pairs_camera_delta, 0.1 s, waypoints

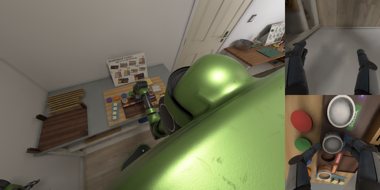R -45 13 960, 2 58 81, 63 62 -47, 61, tips 0 -40 146, 12 38 147, -12 38 147. L -640 594 544, -14 54 83, 25 83 -50, 126, tips 0 75 145, 12 -74 147, -12 -74 147. Base. Head -45 55. Camera 871, 0 -57 -82

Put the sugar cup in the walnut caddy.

R: position x=+10 y=-31 z=-27 rotation rx=+0.0 ry=-5.1 rz=-7.0 grip=+1 thumb thumb_x=+0 thumb_y=+0 thumb_z=+0 middle middle_x=+0 middle_y=+1 middle_z=+0 | L: position x=+0 y=+0 z=+0 | base forward=+0 left=+0 turn_left=+0.0 | head pan=+0.2 tilt=+0.0
